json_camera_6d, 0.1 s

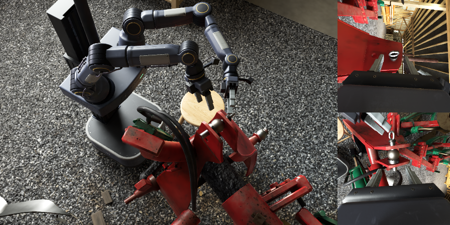R 139 -37 1244, 31 75 59, 48 41 -78, 67. L 262 -21 1364, -8 89 -45, -2 -45 -89, 56. Camera 2349, -2 -45 -89
{"right": {"position": [0.139, -0.037, 1.244], "rotation": [0.818, -0.527, 0.231, 0.482, 0.408, -0.775], "gripper": 0.067}, "left": {"position": [0.262, -0.021, 1.364], "rotation": [0.997, 0.058, -0.056, -0.024, -0.452, -0.892], "gripper": 0.056}}

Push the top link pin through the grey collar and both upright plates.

{"right": {"position": [0.139, -0.037, 1.244], "rotation": [0.818, -0.527, 0.231, 0.482, 0.408, -0.776], "gripper": 0.067}, "left": {"position": [0.265, -0.057, 1.382], "rotation": [0.997, 0.060, -0.057, -0.024, -0.453, -0.891], "gripper": 0.056}}
